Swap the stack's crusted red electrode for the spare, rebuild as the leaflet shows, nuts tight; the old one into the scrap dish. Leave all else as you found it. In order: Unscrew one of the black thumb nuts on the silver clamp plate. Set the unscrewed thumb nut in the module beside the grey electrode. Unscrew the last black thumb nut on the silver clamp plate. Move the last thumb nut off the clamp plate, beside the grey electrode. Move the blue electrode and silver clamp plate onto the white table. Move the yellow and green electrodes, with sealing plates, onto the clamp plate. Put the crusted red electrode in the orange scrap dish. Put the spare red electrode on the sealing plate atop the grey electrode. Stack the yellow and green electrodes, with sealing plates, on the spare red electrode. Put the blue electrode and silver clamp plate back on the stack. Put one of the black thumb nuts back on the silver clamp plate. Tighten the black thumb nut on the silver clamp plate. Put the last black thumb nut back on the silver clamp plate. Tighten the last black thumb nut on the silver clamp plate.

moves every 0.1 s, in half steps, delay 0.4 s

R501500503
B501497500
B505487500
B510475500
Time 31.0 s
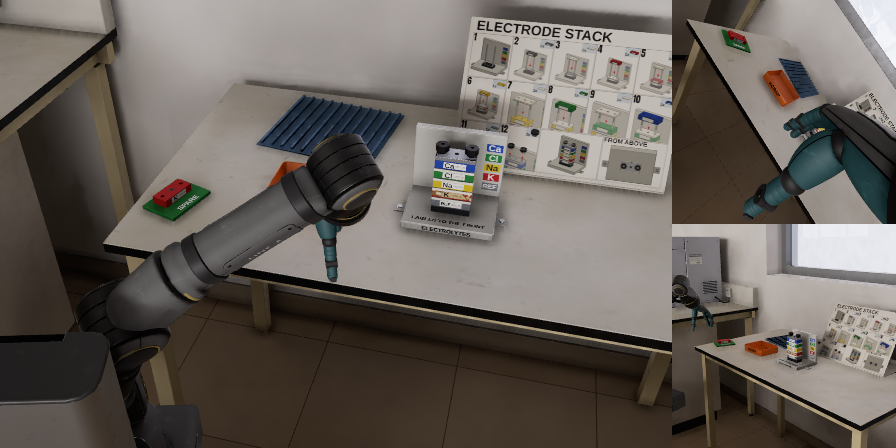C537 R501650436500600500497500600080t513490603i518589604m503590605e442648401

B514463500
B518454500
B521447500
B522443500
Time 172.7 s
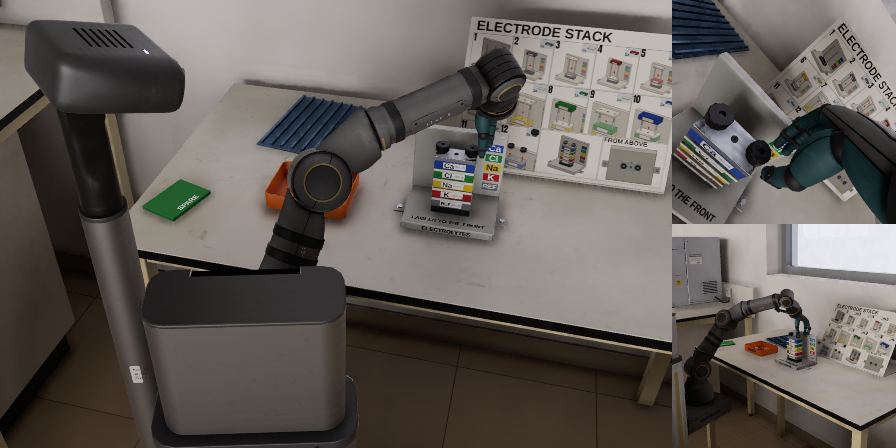C537 R566670533500600499526500596027t507519604i518558606m503558605e493650478

R530502489t500501500
Rt498500500
hold
Rt499503500i500496500m500497500
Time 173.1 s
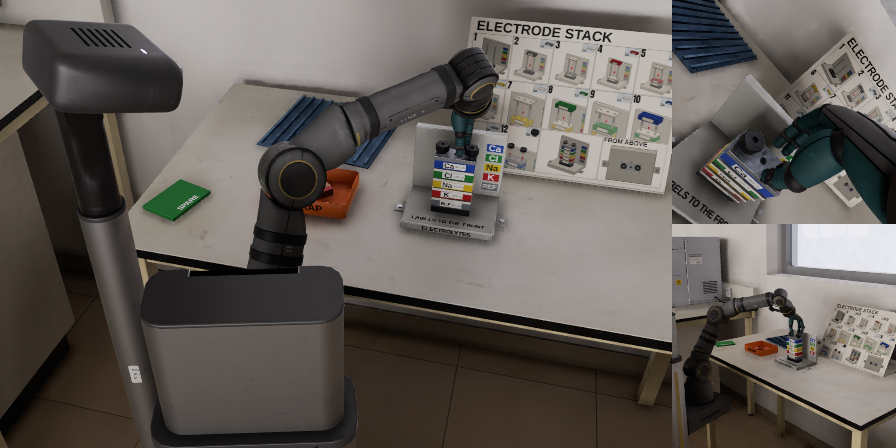C537 R560670531500600500526500597025t515520605i518558606m503558605e489648476

Rt499505500i500494500m500495500
Ri500494500m500495500
Rt500501499i500498499m500499499
Rt501511496i499493497m500497498
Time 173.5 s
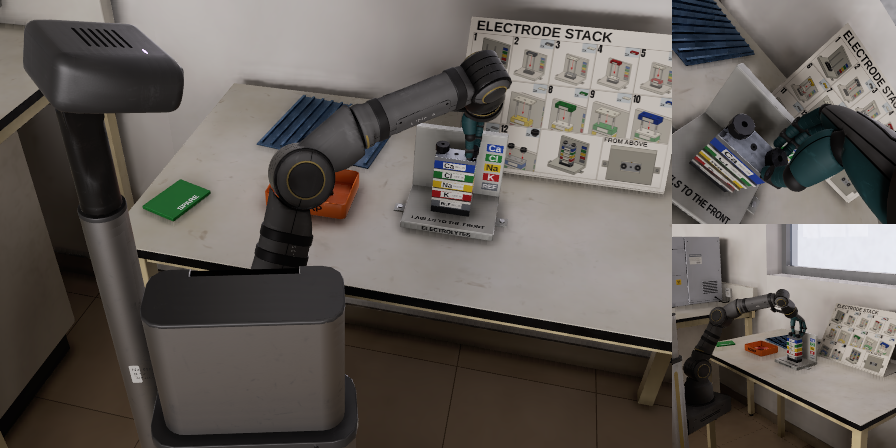C537 R563670530500600500526500597024t513521605i518558606m503558605e490649476

Rt502521493i499487495m500493497
Rt503528489i499482493m500491496
Rt502523492i499485495m501492497
Rt501524491i499485494m501492497
Rt501525490i499484494m501491497
hold
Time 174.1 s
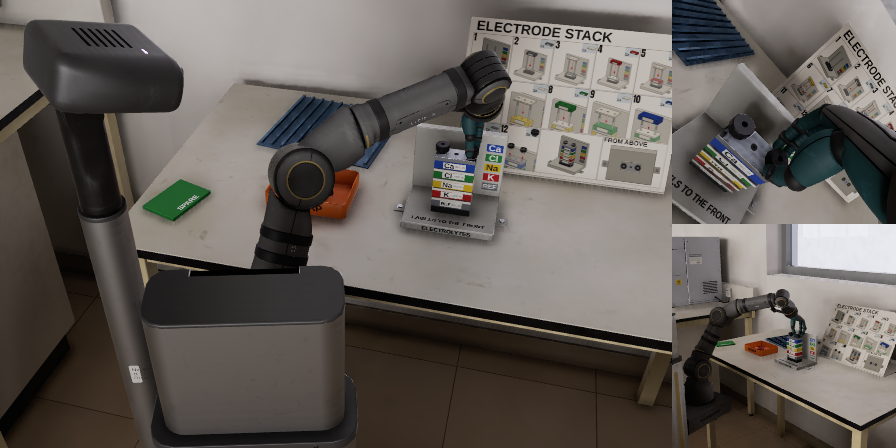C537 R563670530500600500526500597016t514525604i518553605m503554605e490649476

hold
R503498499500516500500
R503498499500532500500
R503498499500542500500
R503498499500544500500
R503498499500546500500
R504498498500544500500
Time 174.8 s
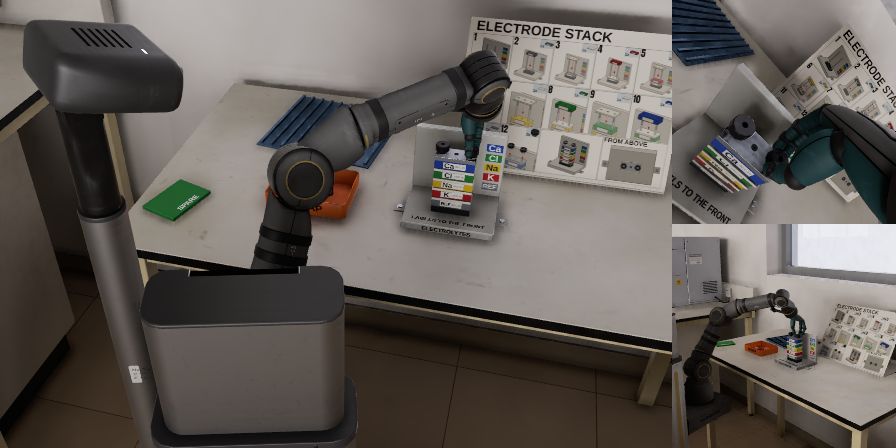C537 R563670530500600500531500595016t514525604i517553605m503554605e488648476

R505498496500536500500e474504513
R505498496500526500500
R505498496498520499500t508525490i499487495m500488495
R503500499500498500500
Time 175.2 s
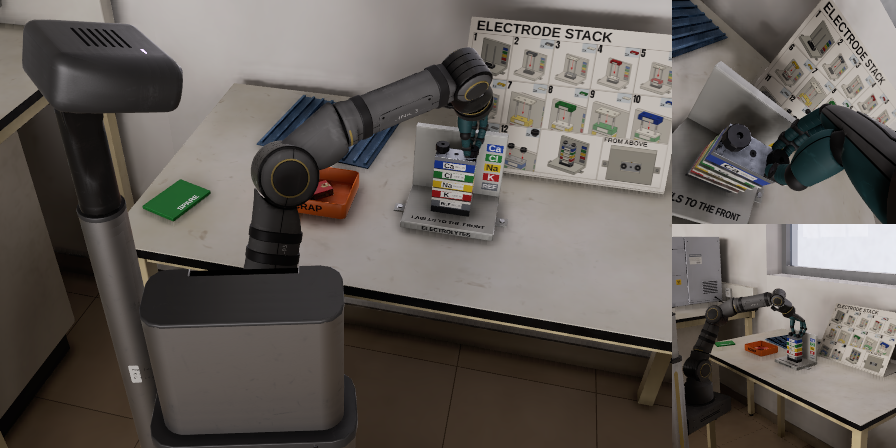C537 R562670531500600500555500584016t510525604i517551605m504555606e483647476

hold
hold
hold
Rt509525490i500487495
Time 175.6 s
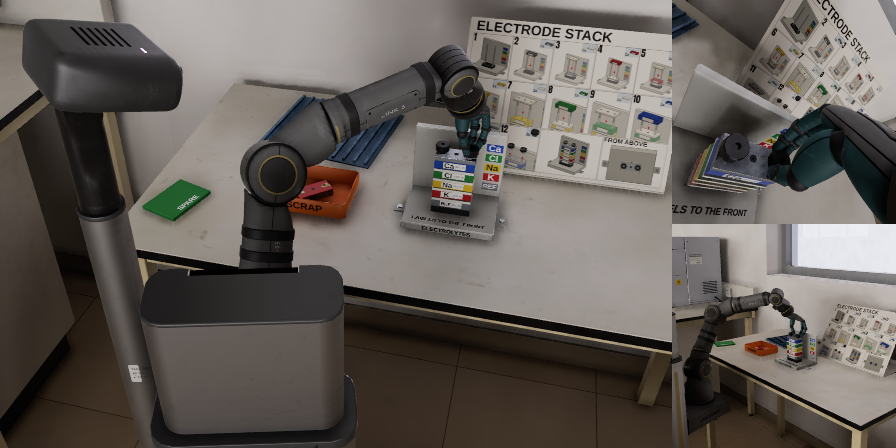C537 R562670531500600500566500575015t508525604i517551605m504556606e480648478

R502500501500500500500
hold
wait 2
Rt507523491i498490496m500490496
R500500500t503511497i499495498m500495498
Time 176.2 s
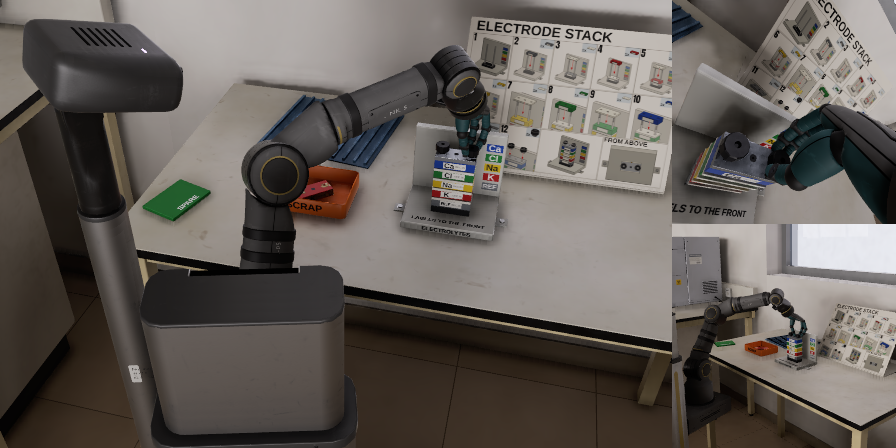C537 R562670531500600500563500578015t511525604i518550605m503556605e481647477

R501500498500502500500t500499500i501500500m500501500
Ri501501500
Rt501498500i500501500m500501500
Rt501498500i500502500m500502500
Rt501496500i500503500m500504500
Rt501493500i499510500m500508500
Rt501494500i499512500m500505500
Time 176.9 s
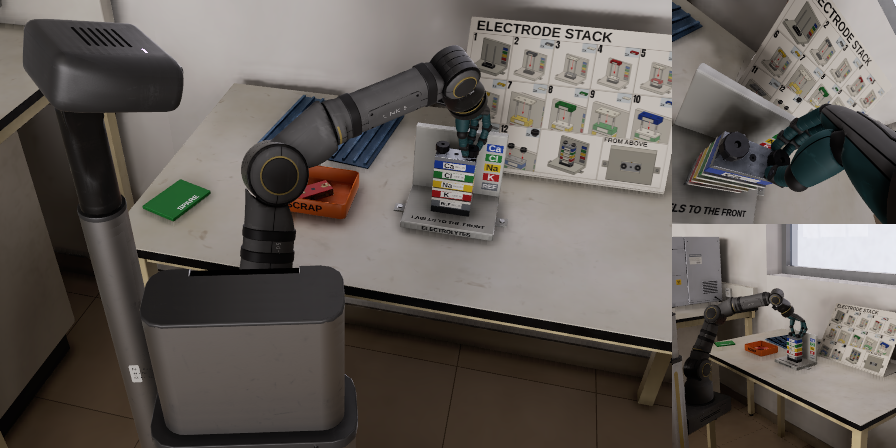C537 R562670531500600500563500577020t511523604i519552605m503558606e481647477

Ri499508500m500501500
Rt501499500i499503500
Ri500499500
Ri500499500
hold
